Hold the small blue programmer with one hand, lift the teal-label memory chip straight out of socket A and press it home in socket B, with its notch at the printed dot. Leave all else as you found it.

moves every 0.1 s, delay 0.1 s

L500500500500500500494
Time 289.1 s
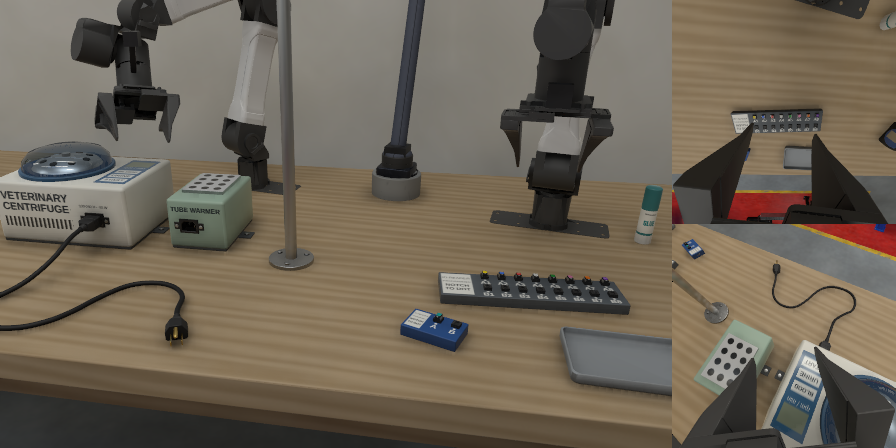C522 R419557466521577440409494460075 L567558435499600501593501462075

R502498499498498501500 L496502495499501500500
R506496498496496504500 L489506487498502501486
R508493497493493506500 L480510478497503501500
R511491496491490508500 L473513470496504502487
R513491495490488509500 L468514466495505502500
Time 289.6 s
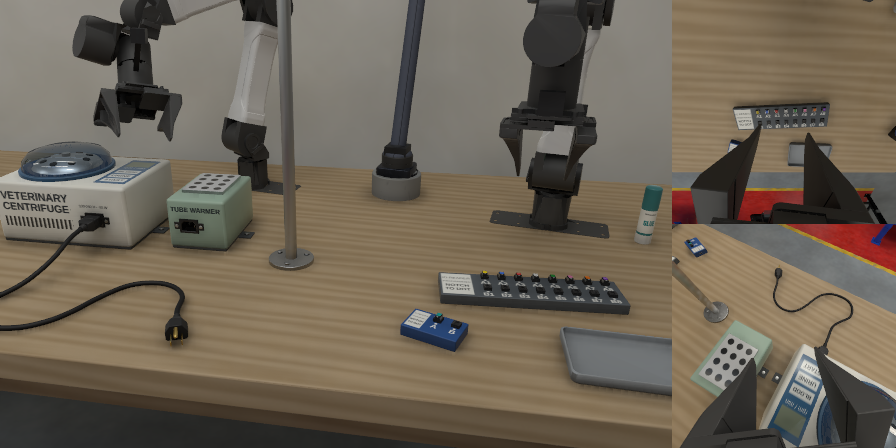C522 R421555465520575437412486455075 L562560430498600499591501459046

R514491495490487510500 L466515464494506502488
R514491495489487510500 L464516463494507502500
R514490495489487510500 L462517463494507502493
R515491495489487510500 L462517463494507502500
R514491496489487511500 L462517464494507502500
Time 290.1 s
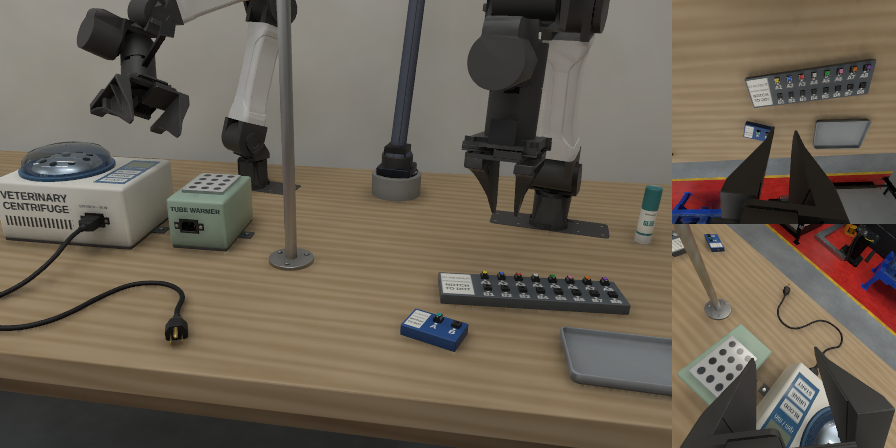C522 R426552463521569430424467444075 L548567415495599491587501451025

R515491497488487511500 L464516464495506502500
R515491498488488511500 L466516466495506502500
R515491498489488511500 L471515470495505502500
R514492499489488511500 L477513477496505501500
R514492499489488510500 L485509484
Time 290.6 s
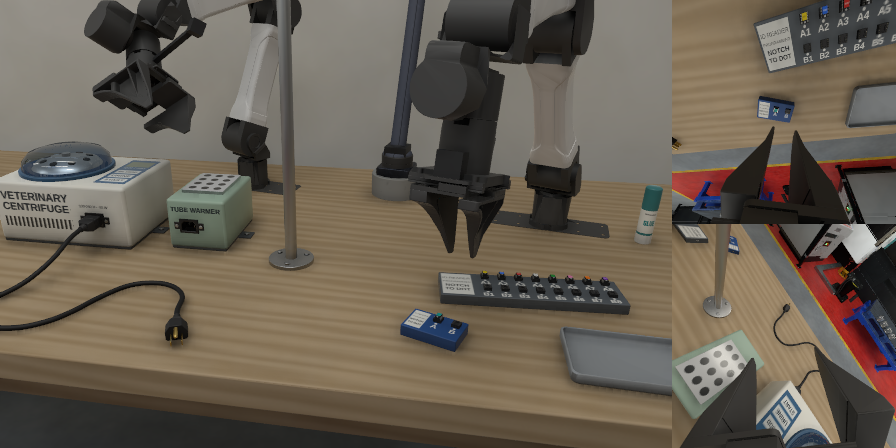C522 R432547461524560423447442438075 L530574399489598484582500443025

R513493500489488510500 L491506491498502500500
R512494500491490509500
R510495500492492507500
R508497500495494505500 L499503499
R505498500
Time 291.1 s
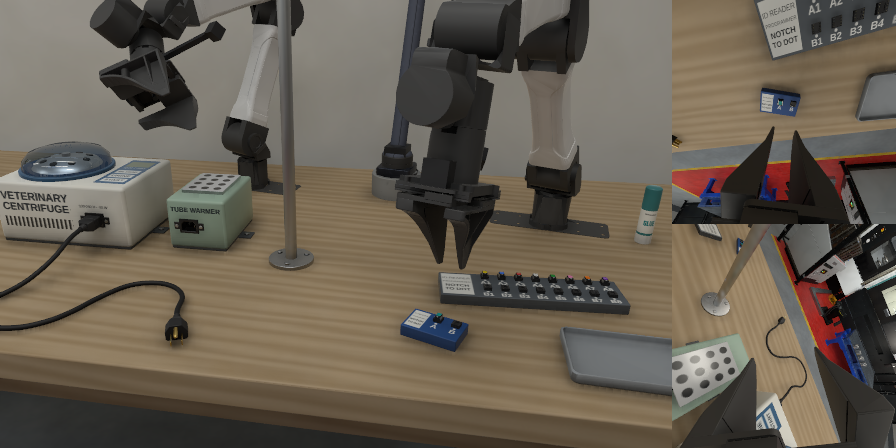C522 R436544460527552419466427441075 L528576396488598482581500442025

hold
hold
L498505501502501499500
L496508502504500498500
L496512502506500497500
L496515502506500496500
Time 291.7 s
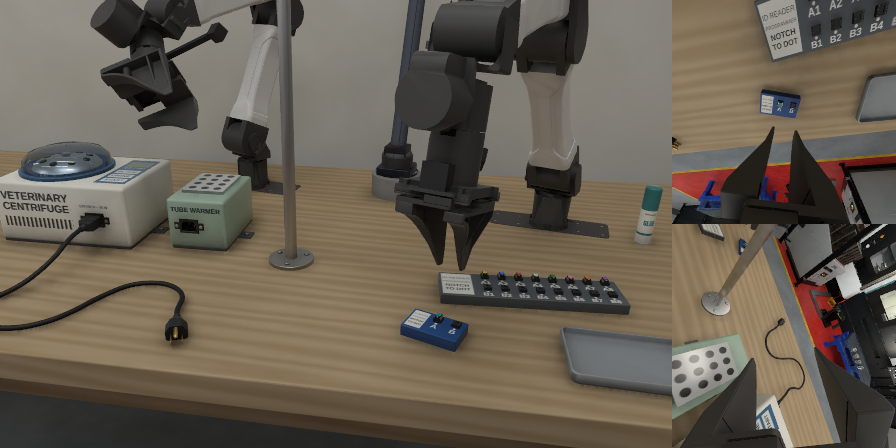C522 R437545460528552419467426441075 L527577397489598485581500442025

L495516502507500496500
L495517501508499496500
L495518500508499496500
L495518502508499496500
L496518502508499496500
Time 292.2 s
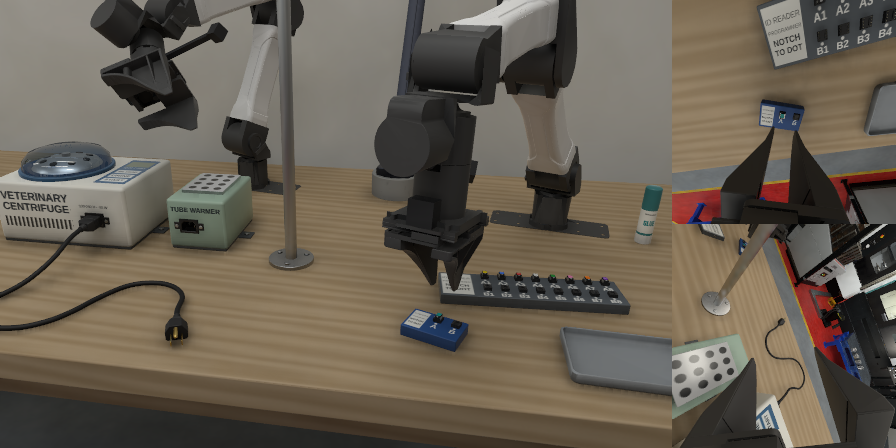C522 R437545460528552419467426441075 L526583397496600495582501442025

L496518503507499497500
L496516502505499498500
L497513502504500499500
L497509501
L497506502
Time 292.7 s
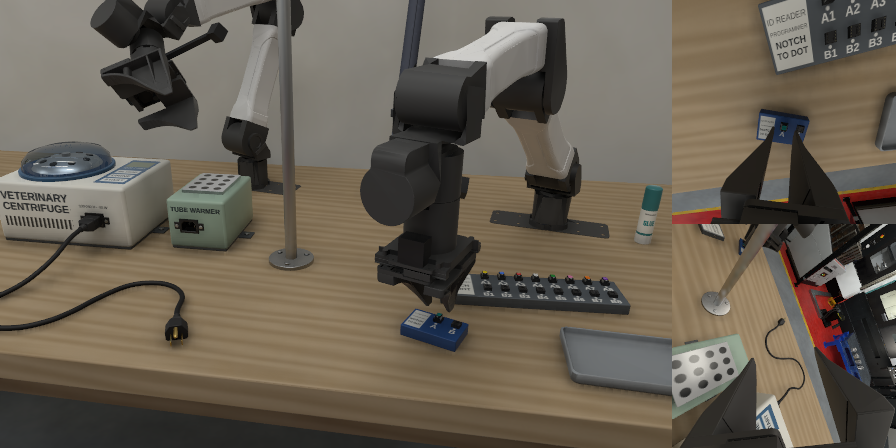C522 R437545460528552419467426441075 L526590397501600504582502443025

L497504501501500500500
hold
hold
hold
L499506501
L500508501501500499500
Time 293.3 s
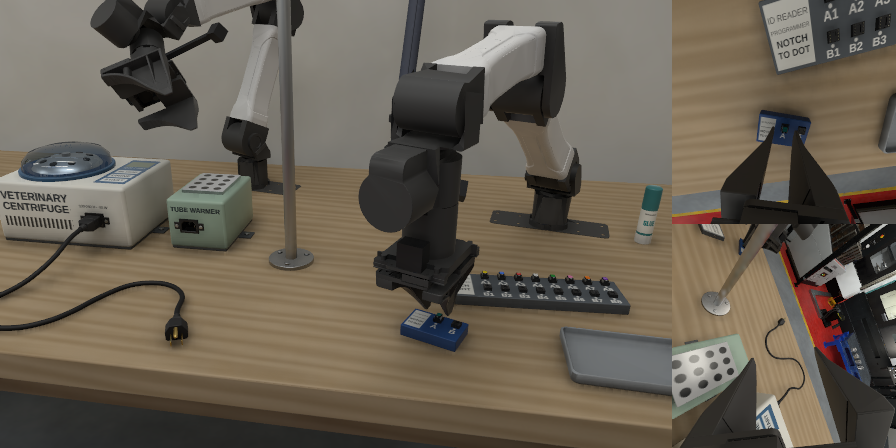C522 R437545460528552419467426441075 L525591397501600504583502444025

L500509502
L501509501501500498500
L501509501
L501509501
hold
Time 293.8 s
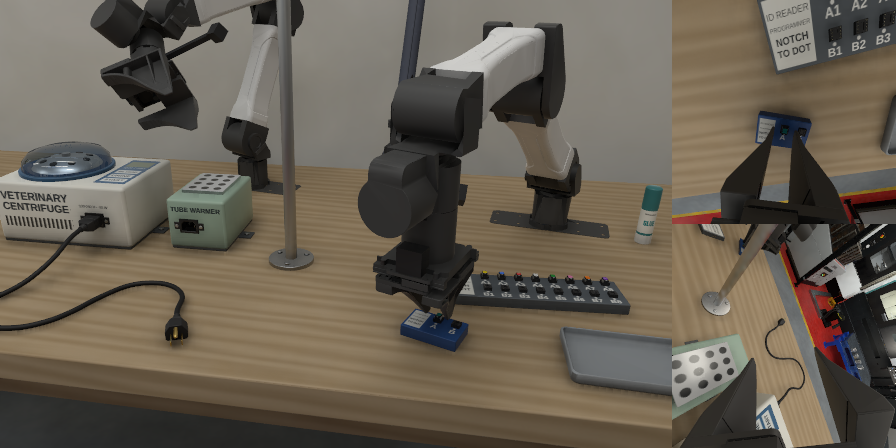C522 R437545460528552419467426441075 L525592397501600504582501443025

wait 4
L501507501
hold
L501507501
L501507501500500498500
hold
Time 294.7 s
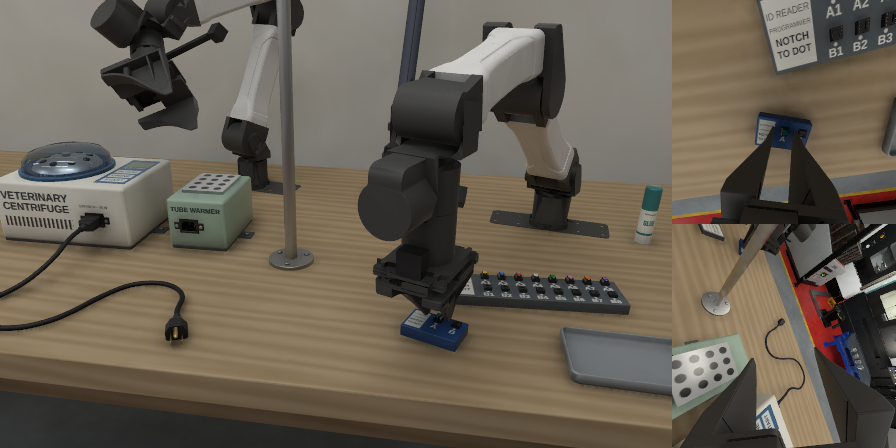C522 R437545460528552419467426441075 L526593397501600504583501444025

hold
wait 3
L500502500
L500501499
L499499499500500500500
L498499499
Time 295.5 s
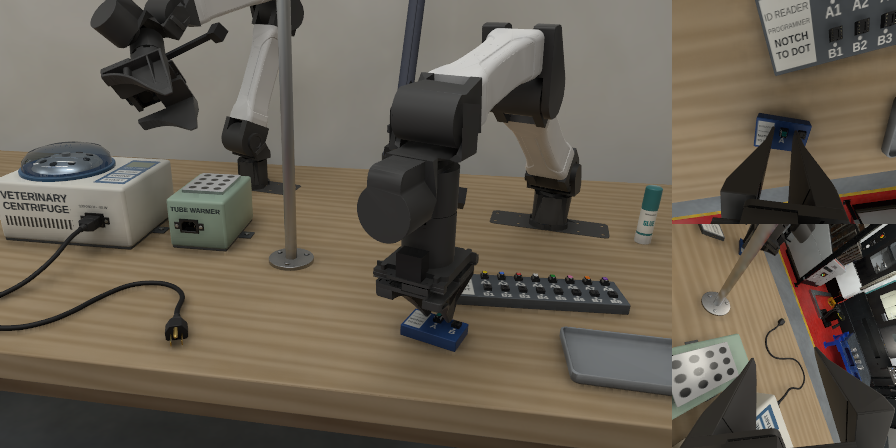C522 R437545460528552419467426441075 L526593397502600504583501444025

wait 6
L500503500
L500504500
hold
L500505502
hold
L501504501
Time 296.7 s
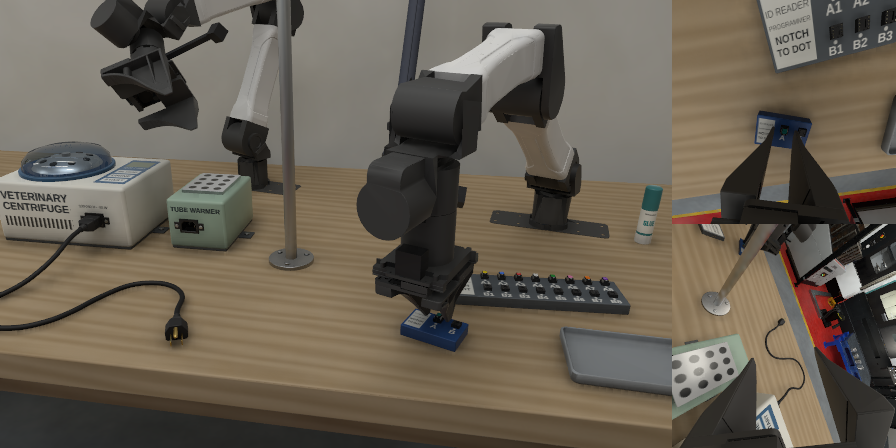C522 R437545460528552419467426441075 L525593396502600504582501443025

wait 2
L499500500
L500499500
L499498499
hold
L499499499499500500500
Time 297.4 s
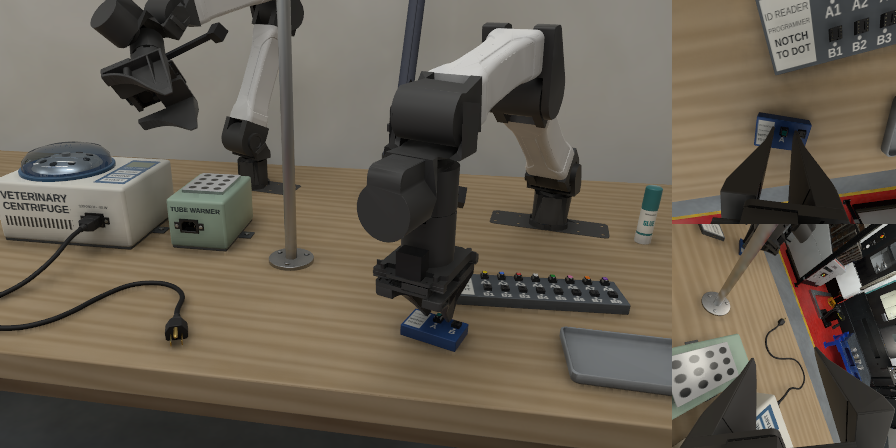C522 R437545460528552419467426441075 L526593397502600504582501443025

hold
hold
hold
hold
L501502501
L501503502501500499500
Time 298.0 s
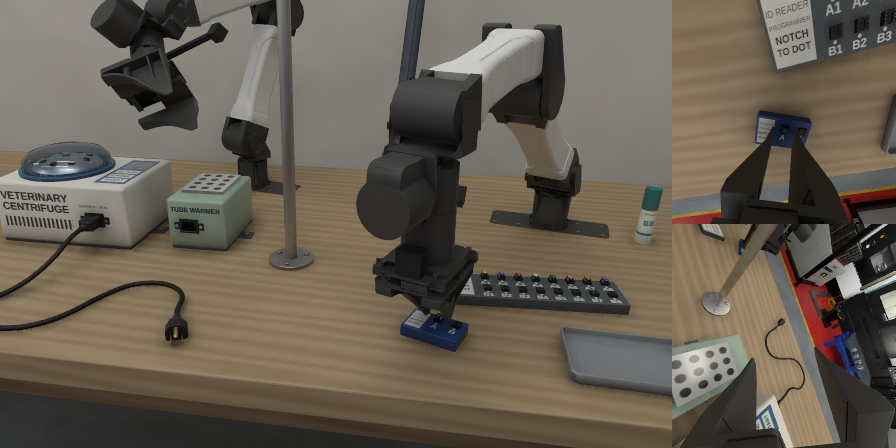C522 R437545460528552419467426441075 L525592396502600504582501443025

hold
L501501501
L500502500
hold
hold
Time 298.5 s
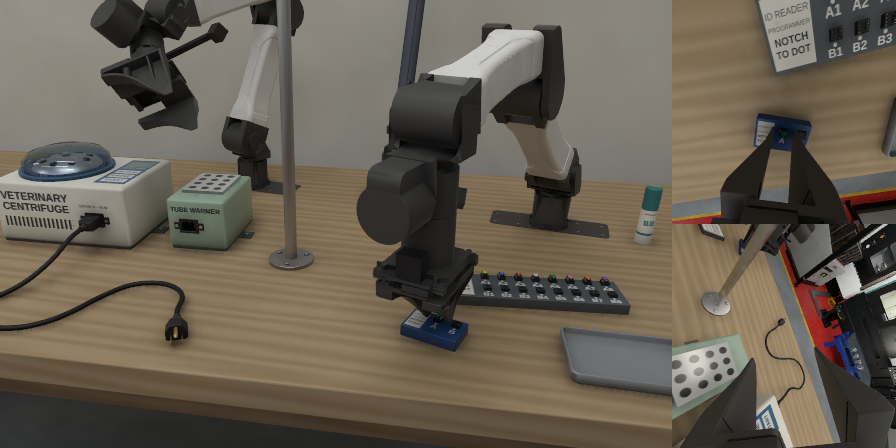C522 R437545460528552419467426441075 L526593397502600504582501443025

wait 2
L499497500499500500500
L499493499497500501500
L499490498496500502500
L498487498496500503500
hold
L498490500
L499493500
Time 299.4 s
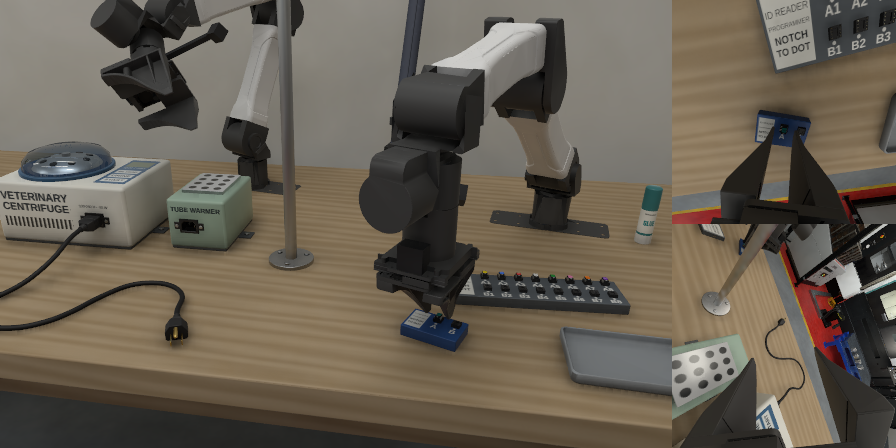C522 R437545460528552419467426441075 L526592396500600502582501443025

hold
hold
L499496500
L499497500
L499497501499499500500
L500497501
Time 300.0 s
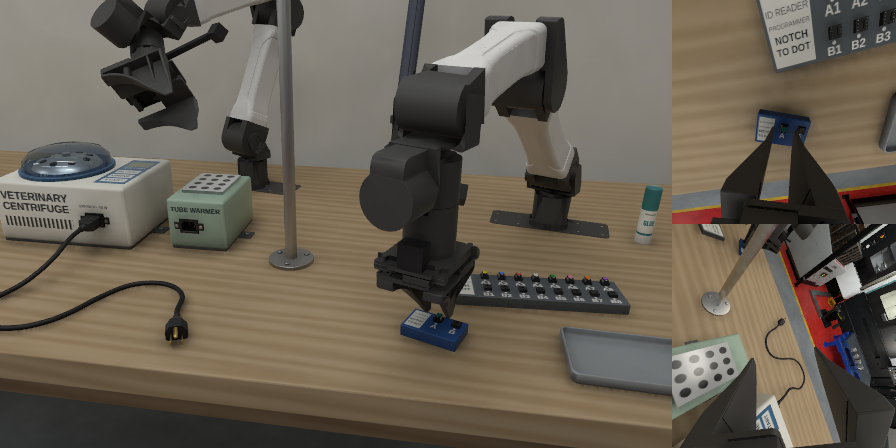C522 R437545460528552419467426441075 L525591396500600501582501443025

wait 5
L499499500500500500500
L499503500
L499506499501500499500
L499509500
hold
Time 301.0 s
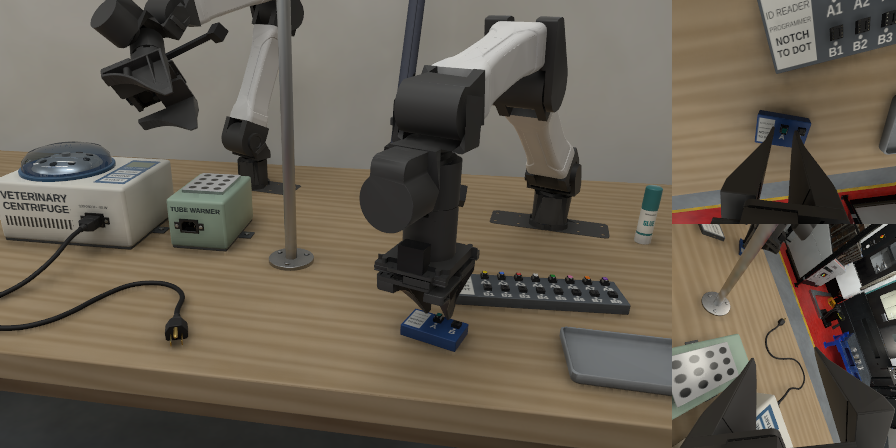C522 R437545460528552419467426441075 L526592396501600502583500444025

hold
hold
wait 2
L500503501501500499475
L500500500500500500500
hold
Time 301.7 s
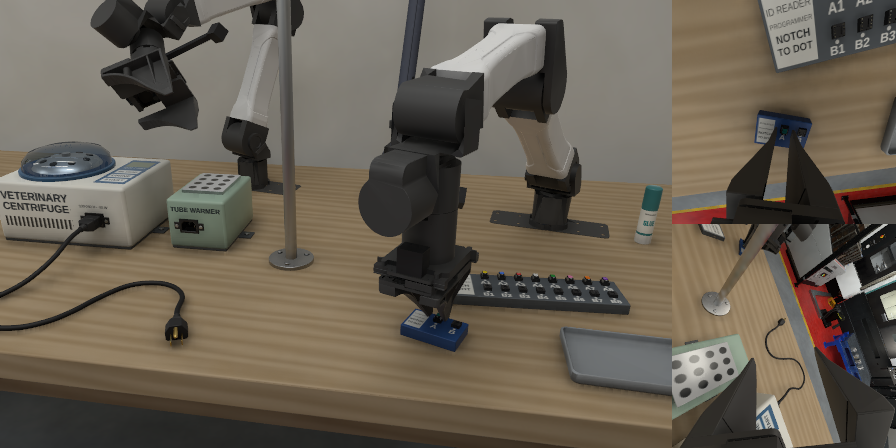C522 R437545460528552419467426441075 L525593396501600502583500444018

hold
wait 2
R502499500499499500500 L500495500498500502500
R501500500 L501489499497500503500
L499481501495501505500
R502500500500499499500 L497474501492501506500
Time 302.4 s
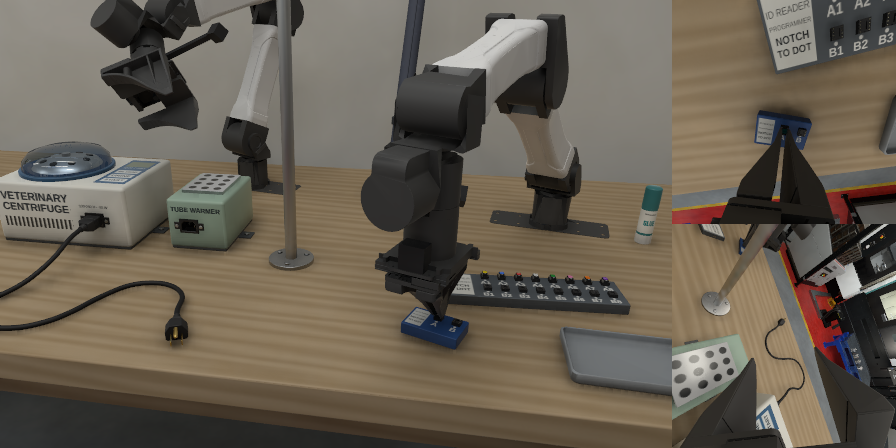C522 R437545460528552419467426441075 L526591396499600500583501444007

L498468502490503508500
R502500500499499500500 L497466504490505509500
R504499500497498501500 L497467507489509509500
R506498500495497503500 L497469511489512509500
R510496500492495505500 L498471513489514509500
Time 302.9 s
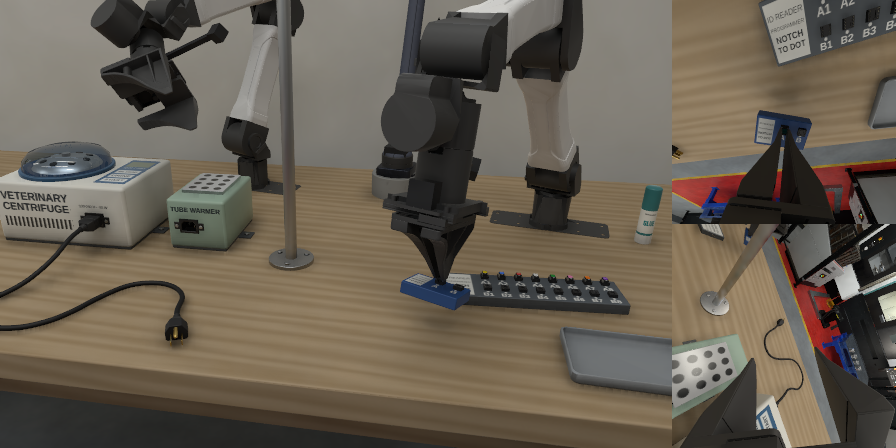C522 R437544460528551419469425442075 L525579398486598486578502438007

R512494500489493507500 L498472514488515509500
R514494501488492508500 L498474515488515509500
R514494502487492509500 L498476516488515509500
R515494503487492509500 L498478516487515509500
R515494503487492509500 L498480516487515509500
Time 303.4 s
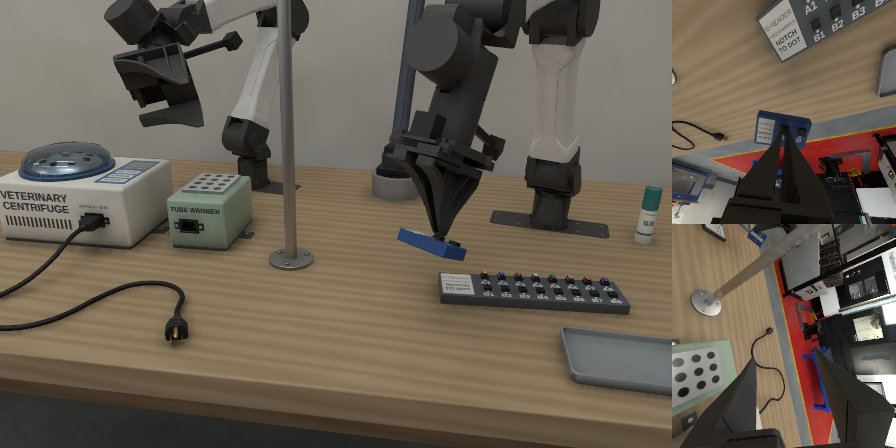C522 R441542460530542414483414452075 L525569404470592475563499423007

R516494503488491509500 L497482517487515509500
R516494504488491509500 L497484517487515508500
R516495505488491509500 L496485517487515508500
R516495505488491509500 L496486516487515508500
R516495505488491510500 L496487515487515508500
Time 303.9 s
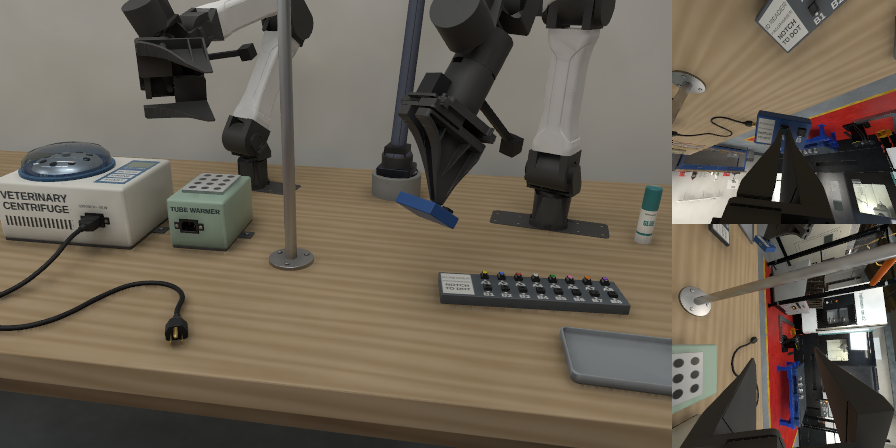C522 R448539461536529411504404471075 L524561412451580466542488410007

R517496505488491510500 L495488516486515508500
R517497506488491510500 L494488516486516508500
R517497507488491510500 L493488516485516507500
R516496507488491510500 L493489516485515507500
R516497507488491509500 L493490517486515507500
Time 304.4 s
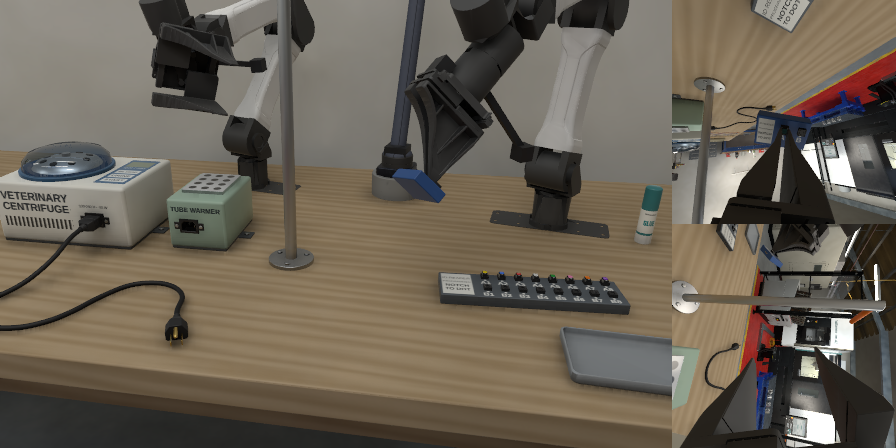C522 R455537463544519412523403491075 L523557419434566464522472407007

R516498507489491509500 L492490516486515507500
R516499507489491510500 L491490516485515508500
R516498507488491510500 L491490516485515508500
R515499507488491510500 L491489517485514507500
R515499508489491510500 L491488516485514507500
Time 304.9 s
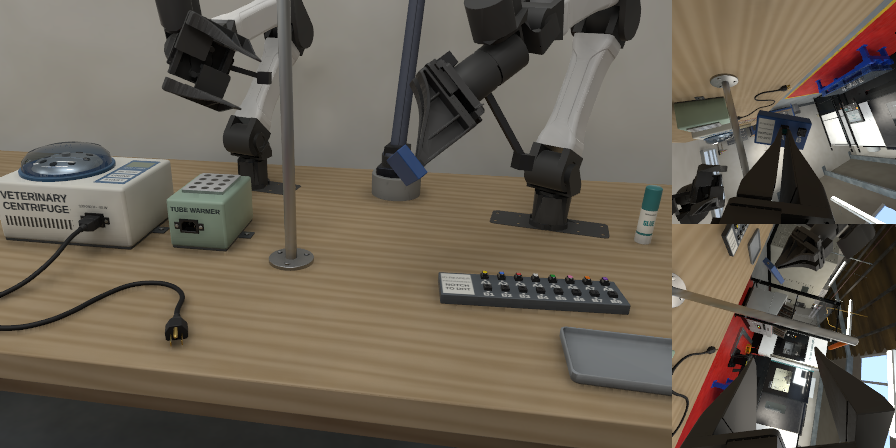C522 R462536466553510416538408513075 L520554427420551469505453412007

R515499508488491510500 L490488517485515507500
R515499508488491510500 L490488517485515507500
R514499507488491510500 L489488518485515508500
R514498507488491510500 L490488519485514508500
R514499508488491509500 L490487519484514508500
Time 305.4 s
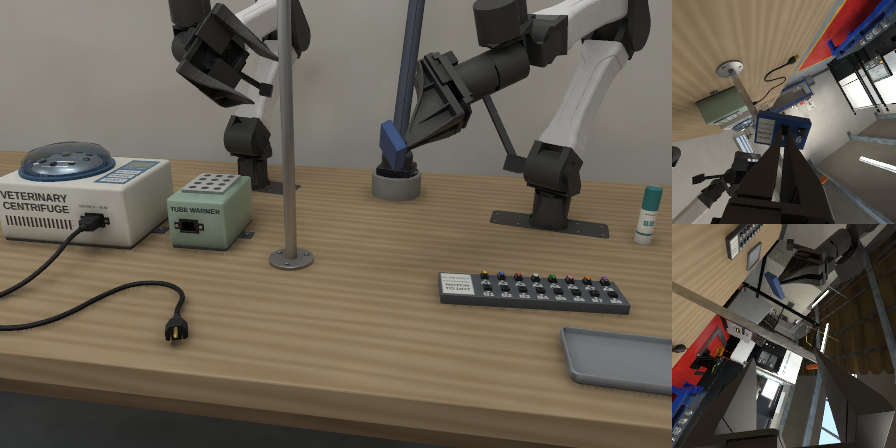C522 R468534469563505423549420535075 L516550434409536478492435425007

R514499508488491509500 L490486520484514508500
R513498508488491509500 L490486520484514508500
R513496507487491510500 L490485520485514508500
R512493506486492510500 L490485521485514508500
R512492506486492510500 L490484522485514508500
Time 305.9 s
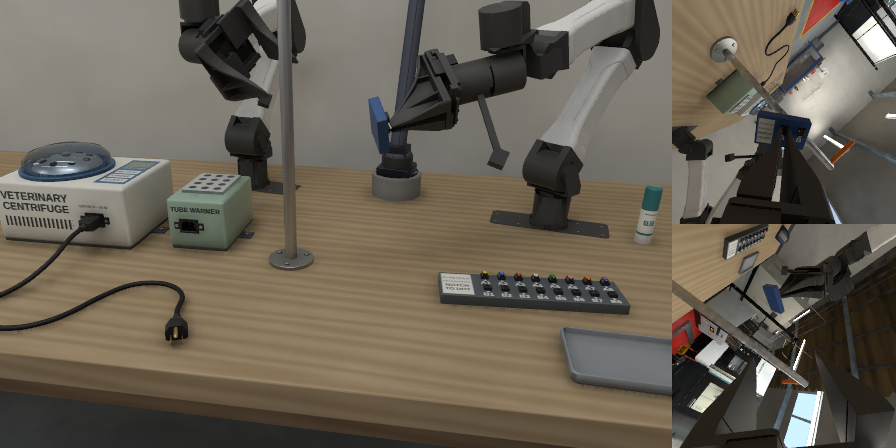C522 R473534472572502430554435554075 L513545442403523491486419442007

R512491506485491510500 L491485523484514508500
R513491506485491509500 L491484523484514509500
R512491506486491508500 L492484524485514509500
R512492505487491508500 L492484525485514509500
R511494504487491508500 L493484525485514509500
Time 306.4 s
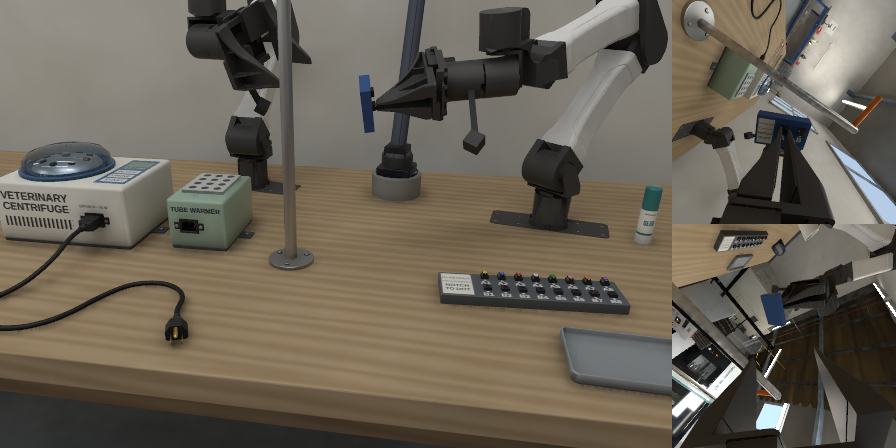C522 R479532474581500441553457573075 L508539454401510510487406468007

R511495504488491508500 L493485525486514509500
R511495504487491507500 L494485526486514509500
R512492504487491507500 L494486526486514509500
R512492504486491507500 L495487524487513508500
R512491504486491507500 L495487520489511508500
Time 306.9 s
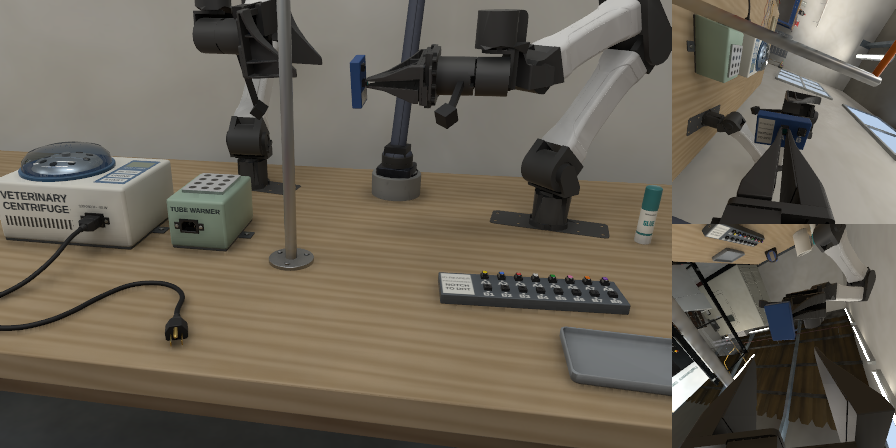C522 R484530476588500453546480587075 L505533465405502530495401490007

R511493504487492506500 L497487516491508507500
R509493503490493504500 L498490510494505505500
R507494503493495503500 L499493506
R505495502495497502500
R503496501497498501500
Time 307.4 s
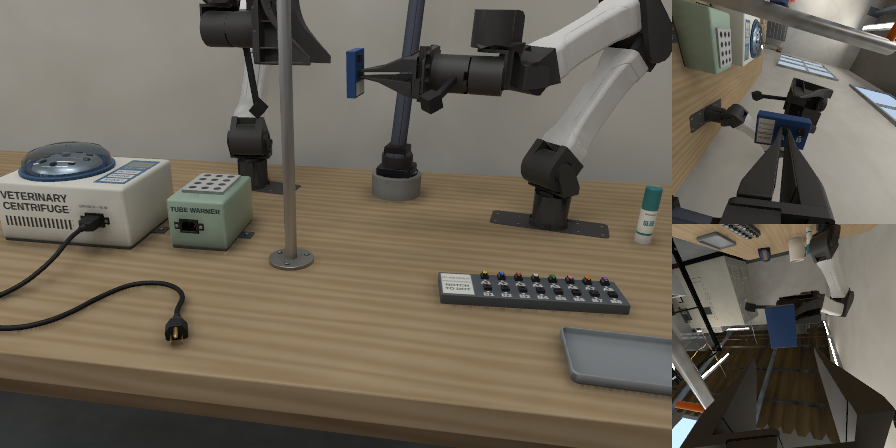C522 R488528478593500463537498593075 L504531470408500538500400499007

hold
hold
R505501498501500499500
R510506496504500498500
R516509494506500497500
R518511492507500497500
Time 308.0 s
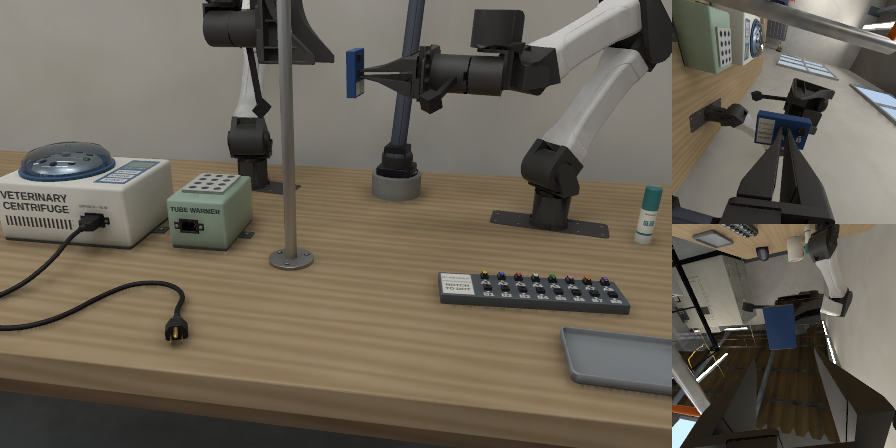C522 R490528477593500463537497593075 L504531470408500538500400499007

R517510492507500497500
R514509494505501497500
R509506497503501498500
hold
R501503498501500500500
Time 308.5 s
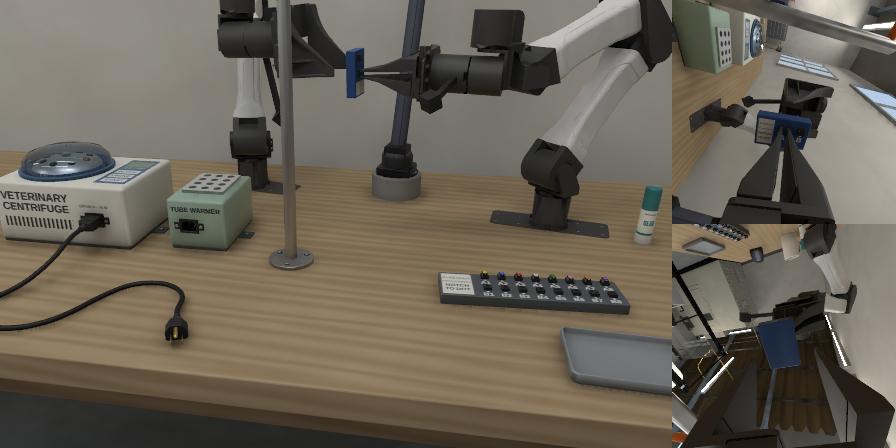C522 R497531474593498463537487592075 L504531470408500538500400499007

hold
hold
R501500500
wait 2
R503500498
R506499496500500501500
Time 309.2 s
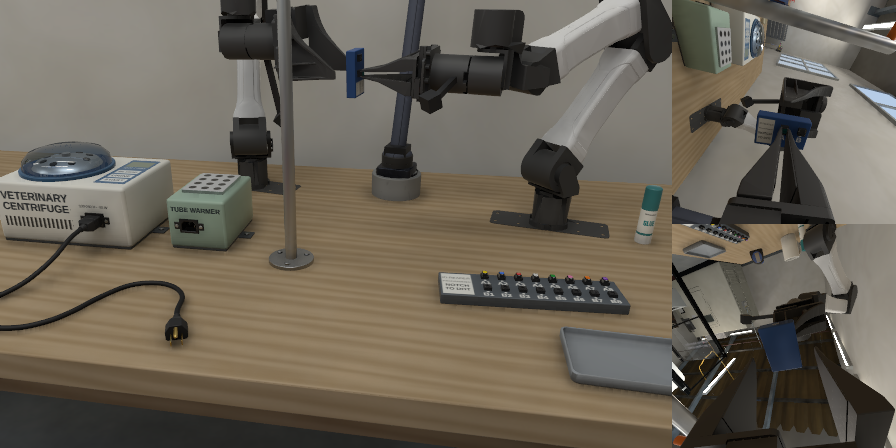C522 R497532474593499463537486592075 L504531470408500538500400499007

R510498495
R512495494499500502500
R513495493
R513495492498500502500
R511497493
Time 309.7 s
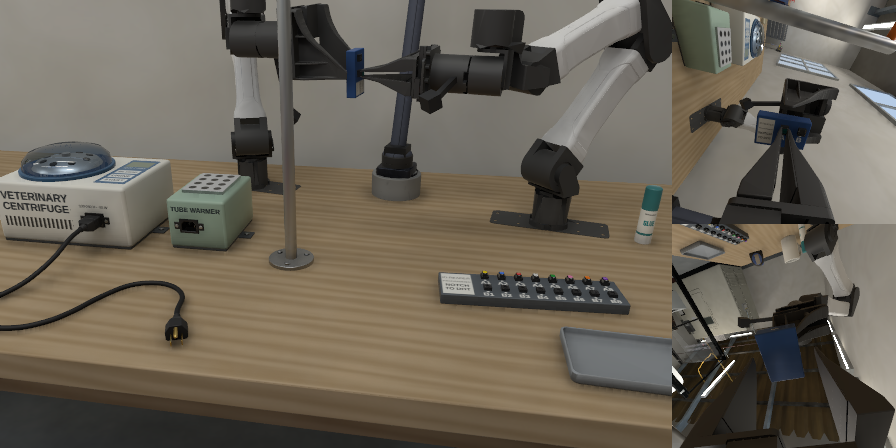C522 R502532472593501463536487592075 L504531470408500538500400499007

R508496495499500501500
R505497496
hold
hold
hold
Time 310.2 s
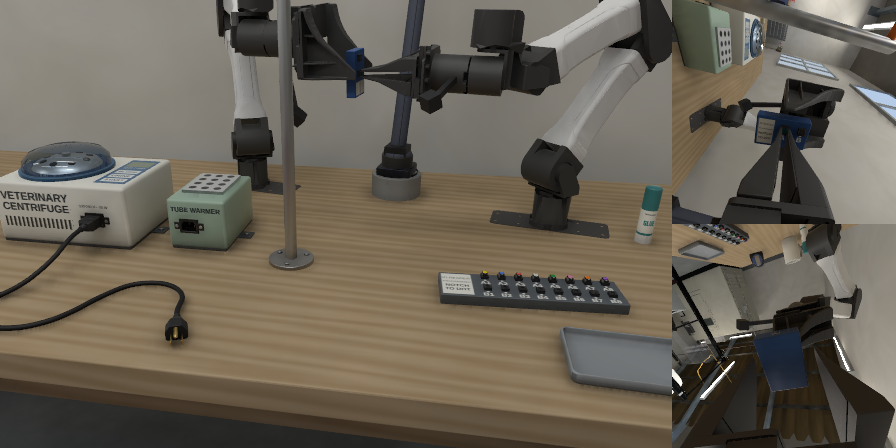C522 R504532470593502464536487592075 L504531470408500538500400499007

R501498499499500500460 L500497501499501501500
R500500500500500500460 L500499501500500500500
R500500500500500500460 L500499501
R501500500500500500460
R501500500500500500490
R500500500500500500490
R500500500500500500490
hold
hold
R499500500500501500500 L501497497499498501500
R497500499501502500500 L502496493499496502500
R495501499501502500500 L503495491499495502500
R494501499502503500500 L504494488498493502500
R492502499 L505492484498491503500
R490502498502504500500 L506491480498489503500
R488503498503505500500 L507490477498488504500
R486503497503506500500 L508489473498486504500
R484504497504507501500 L509488469497484505500
R482504497 L511487466497482505500
R481505496505508501500 L512485462497480505500
R479505496505509501500 L513484458497478506500
R477505495506510501500 L514483455496476506500
R476506495 L514482452496474507500
R475506495 L515482451
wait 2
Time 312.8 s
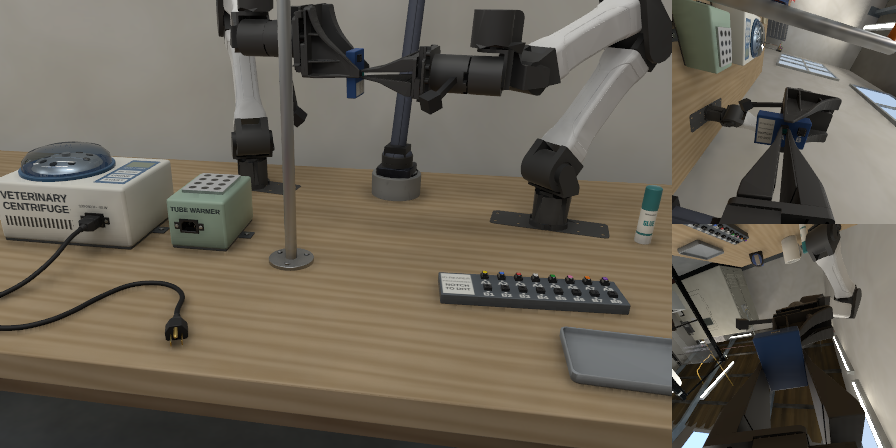C522 R504532470593502463537487592044 L505531468407500536499400499007

hold
hold
hold
hold
hold
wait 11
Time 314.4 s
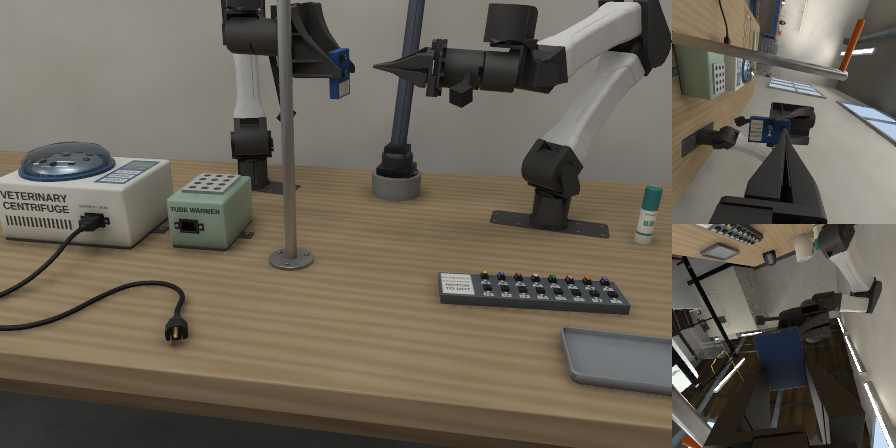C522 R498532468590504456544485588044 L508527458402496518505400501000

hold
hold
hold
hold
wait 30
R504502502501499500500 L501499501499501500524
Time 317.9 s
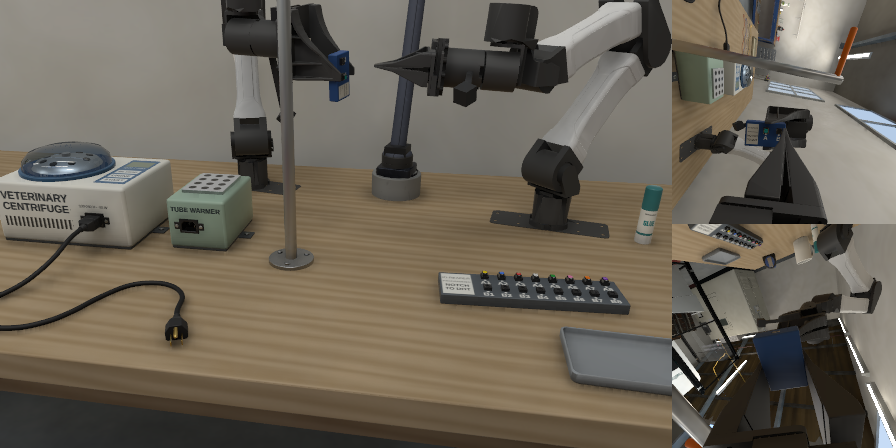C522 R498533469590505456544484588044 L508527457401496516505400501000

R509501503500497499500 L501500505499503500500
R512500504499495499500 L501501507500505499500
R514499504498494499500 L502501509500505498500
R513498504497495500500 L502503511500506498500
R511496503496496500500 L502501512500507498500
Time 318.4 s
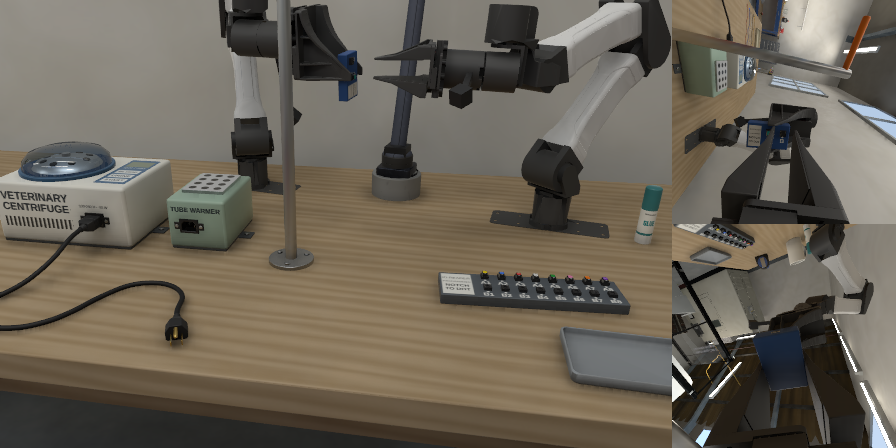C522 R502533470592503462538484591044 L508528460403498522502400501024

R507495502497497499500 L501501512500508498500
L501502512500508498500
L501501511500507498500
L501501510500506498500
L500501509500506498500
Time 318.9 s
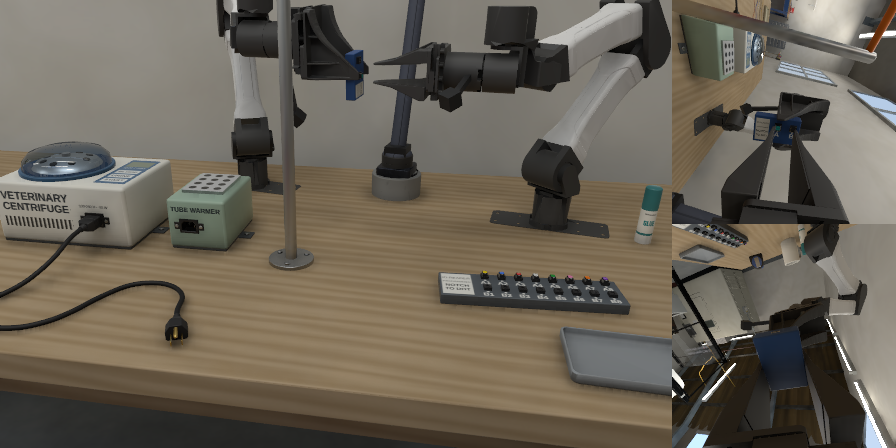C522 R504532471593503464536485592044 L509530466406501534498400499024

L500500508500505499500
hold
hold
hold
L497497502
L494497503
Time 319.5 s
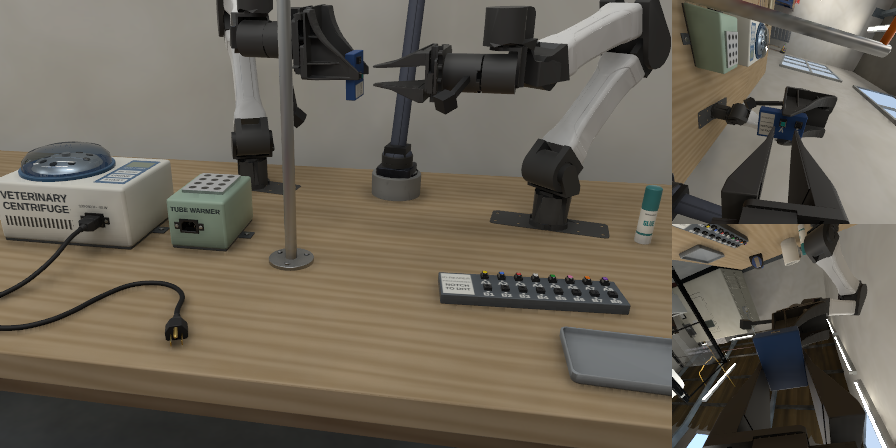C522 R504532471593503464536485592044 L509531468408503538497400499024

L492497503500500501500
L492496503501499501500
L493496503
L493497502
L494496502500500501500
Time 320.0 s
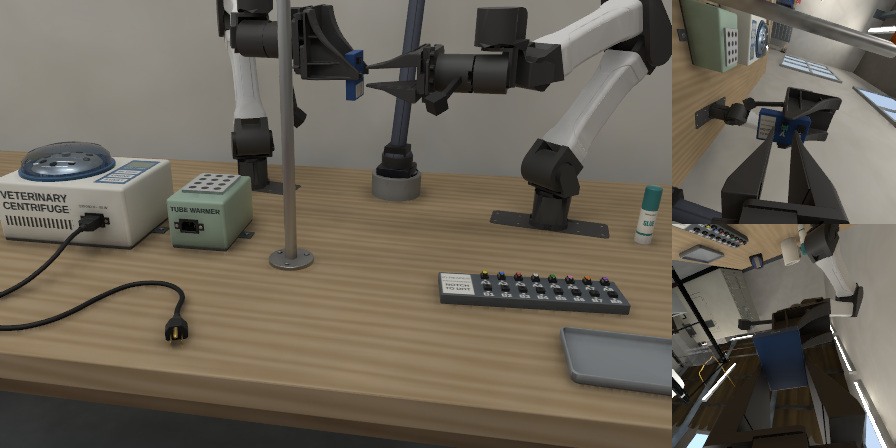C522 R504532471593503464536485592044 L506532469408503538496400497024

L495495502
L496494501500500502500
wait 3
L499496500
hold
hold
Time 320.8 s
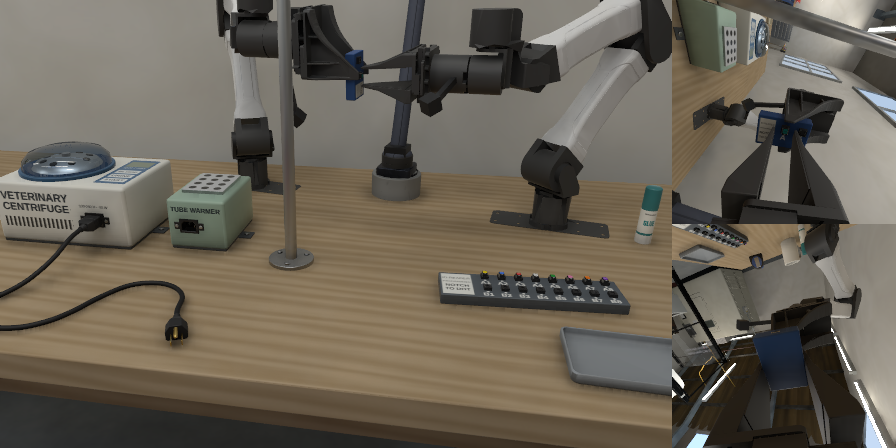C522 R504532471593503464536485592044 L504532470408502538496400497024

L498496500
L498495500
L497495500
hold
L498494501500500502500
hold
L499495500
L499497499500499501500
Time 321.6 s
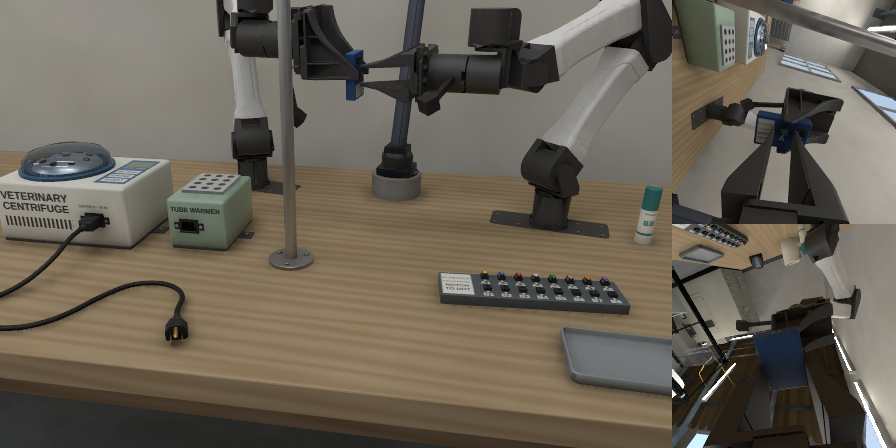C522 R504532471593503464536485592044 L504531470408501539497400497024

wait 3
L499499500
L499501500
L500502500
L500504500501499500500
hold
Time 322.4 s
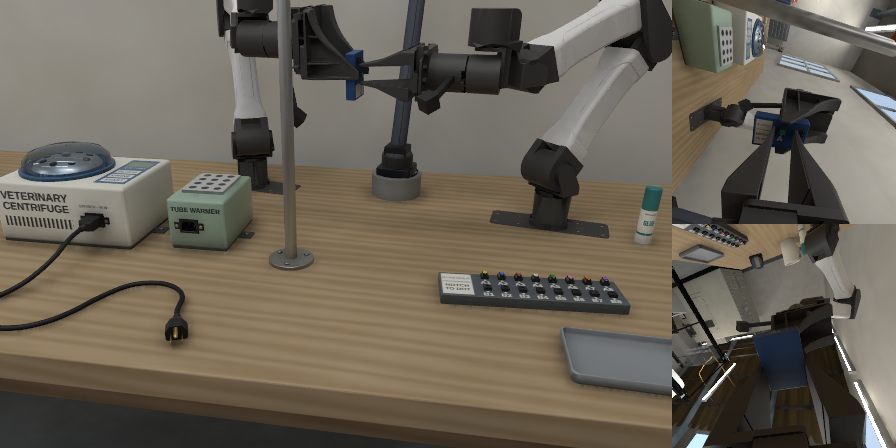C522 R504532471593503464536485592044 L504531470408501538498400497024

L500504500
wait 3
L501502500
hold
L501502501
L502502501501500499500
hold
hold
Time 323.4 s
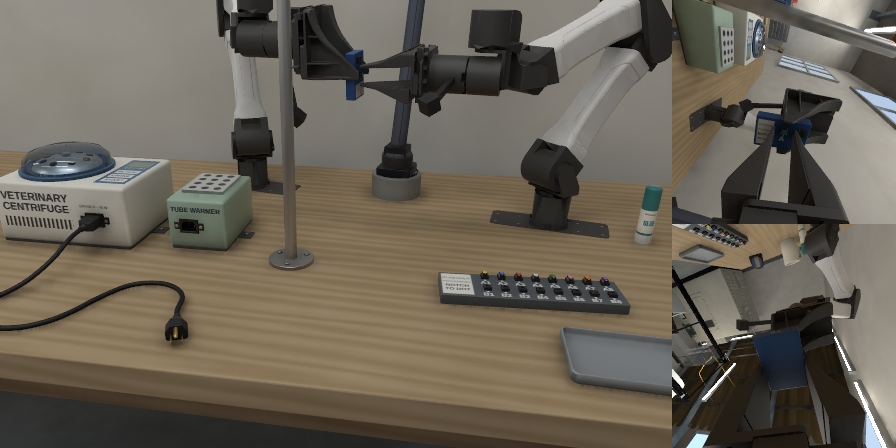C522 R504532471593503464536485592044 L504531470407501537498400497024

hold
hold
hold
L500501501500500500476
L500500501
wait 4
R500497499499500500500 L501499496500498500500
R498498499499501500500 L502498493499496501500
R496499499500501500500 L503497491499495501500
R495499499500502500500 L504496487499493502500
R493500499501503500500 L505495484499491502500
R491500498 L506494480499489502500
R489501498502504500500 L507492476498487503500
R487502497502505500500 L508491473498485503500
R485502497503506500500 L509490469498484504500
